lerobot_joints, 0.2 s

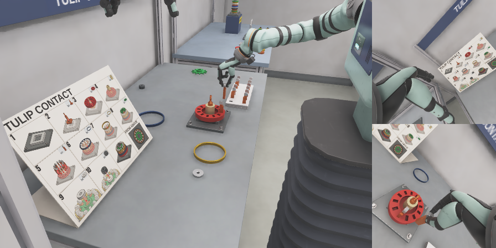R joints 15 67 -31 119 56 -74 73, 417 -323 147, -2 1 -100, 100 -4 -2, 0, tips 13 31 104, 14 47 105, 5 37 53. L joints 91 82 -58 110 116 -106 91, 465 276 501, 0 0 -100, -99 -14 0, 81, tips 13 10 103, 18 -89 104, 3 -89 105. Torso joints 399. Base. Camera 266 684 563, 25 -82 -51, -95 -30 1
{"right_j1.pos": 14.9, "right_j2.pos": 66.8, "right_j3.pos": -30.6, "right_j4.pos": 118.8, "right_j5.pos": 56.3, "right_j6.pos": -73.9, "right_j7.pos": 72.9, "right_grip.pos": 0, "right_thumb_x.pos": 12.9, "right_thumb_y.pos": 30.5, "right_thumb_z.pos": 103.9, "right_index_x.pos": 13.5, "right_index_y.pos": 47.5, "right_index_z.pos": 104.7, "right_middle_x.pos": 5.4, "right_middle_y.pos": 37.2, "right_middle_z.pos": 53.1, "left_j1.pos": 90.9, "left_j2.pos": 81.8, "left_j3.pos": -57.6, "left_j4.pos": 110.1, "left_j5.pos": 115.8, "left_j6.pos": -106.3, "left_j7.pos": 91.2, "left_grip.pos": 100, "left_thumb_x.pos": 12.7, "left_thumb_y.pos": 10.3, "left_thumb_z.pos": 103.3, "left_index_x.pos": 17.8, "left_index_y.pos": -89.0, "left_index_z.pos": 104.3, "left_middle_x.pos": 3.4, "left_middle_y.pos": -89.5, "left_middle_z.pos": 105.3, "t1.pos": 399.3, "forward.pos": 0.0, "left.pos": 0.0, "turn_left.pos": 0.0}

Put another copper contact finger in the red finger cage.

{"right_j1.pos": 18.2, "right_j2.pos": 55.7, "right_j3.pos": -31.7, "right_j4.pos": 119.9, "right_j5.pos": 54.0, "right_j6.pos": -103.6, "right_j7.pos": 106.4, "right_grip.pos": 1, "right_thumb_x.pos": 13.8, "right_thumb_y.pos": 38.8, "right_thumb_z.pos": 101.1, "right_index_x.pos": 14.6, "right_index_y.pos": 39.7, "right_index_z.pos": 101.7, "right_middle_x.pos": 5.4, "right_middle_y.pos": 37.1, "right_middle_z.pos": 53.6, "left_j1.pos": 90.9, "left_j2.pos": 81.7, "left_j3.pos": -57.6, "left_j4.pos": 110.0, "left_j5.pos": 115.7, "left_j6.pos": -106.2, "left_j7.pos": 91.1, "left_grip.pos": 100, "left_thumb_x.pos": 12.7, "left_thumb_y.pos": 10.3, "left_thumb_z.pos": 103.3, "left_index_x.pos": 17.8, "left_index_y.pos": -89.0, "left_index_z.pos": 104.3, "left_middle_x.pos": 3.4, "left_middle_y.pos": -89.5, "left_middle_z.pos": 105.3, "t1.pos": 399.3, "forward.pos": 0.0, "left.pos": -0.1, "turn_left.pos": 0.0}
